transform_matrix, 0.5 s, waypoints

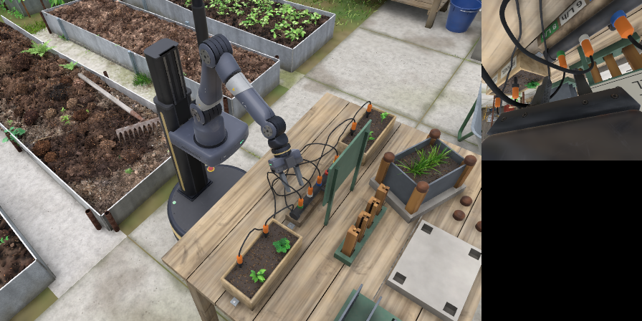R 603 -114 152, 59 -24 -77, 38 92 1, 44. Base. Camera 1018 -818 1220, -45 48 -75, 77 63 -6
matrix: -0.709 0.381 0.594 0.603 0.295 0.925 -0.240 -0.114 -0.641 0.005 -0.768 0.152; gripper: 0.044
base: 0.000 0.000 0.000

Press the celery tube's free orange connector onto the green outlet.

matrix: -0.638 0.378 0.671 0.523 0.264 0.926 -0.271 -0.117 -0.723 0.005 -0.690 0.253
